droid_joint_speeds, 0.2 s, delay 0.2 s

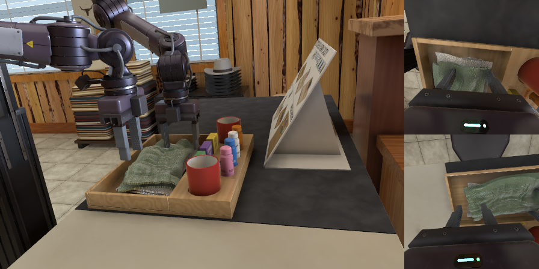R joints -8 5 -19 92 -18 -82 37, 372 -107 107, 0 0 -100, 0 100 0, 45. L joints 14 15 -39 65 -45 -60 -13, 404 108 35, 0 0 -100, 100 0 0, 74. Torso joints 941. Base. Camera 695 -668 341, -27 91 -33, 96 25 -9

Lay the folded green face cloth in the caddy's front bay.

[0.00, 0.00, 0.00, 0.01, 0.00, 0.00, 0.00, 0.59, -0.06, 0.02, 0.13, 0.19, -0.19, -0.14, 0.10, 0.33, 0.000, 0.000, 0.000, 0.00]
